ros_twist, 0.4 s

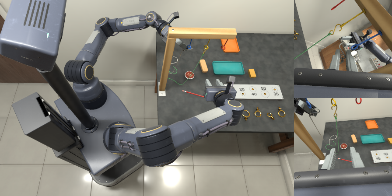R 512 -231 356, 48 70 -53, 83 -56 1, 34. L 524 -21 369, 10 -99 -1, -59 -7 80, 13. Base. Camera 14 -424 1103, 26 35 -90, 82 -56 2

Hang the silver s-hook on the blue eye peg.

right_twist: {linear: {x: 0.000, y: 0.000, z: 0.000}, angular: {x: 0.00, y: 0.00, z: 0.00}}
right_gripper: {position: 0.034}
left_twist: {linear: {x: -0.009, y: -0.001, z: 0.035}, angular: {x: -0.01, y: -0.02, z: 0.00}}
left_gripper: {position: 0.000}
cmd_vel: {linear: {x: 0.000, y: 0.000}, angular: {z: 0.000}}
